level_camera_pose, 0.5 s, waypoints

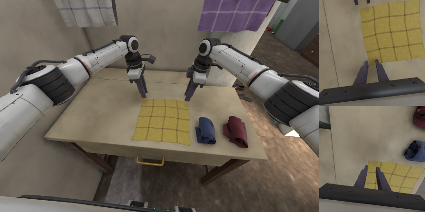R 149 446 461, -14 99 2, -11 0 -99, 31. L -82 447 484, 14 99 -2, -11 -1 -99, 28. Base. Head 6 49. Camera 1286, 0 75 66, 100 0 0
R537611365486599502489500401031 L480612371514599498489499401028 B500500500 E500500

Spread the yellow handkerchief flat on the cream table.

R536623367501600500490501401031 L479623372500600499489499401028
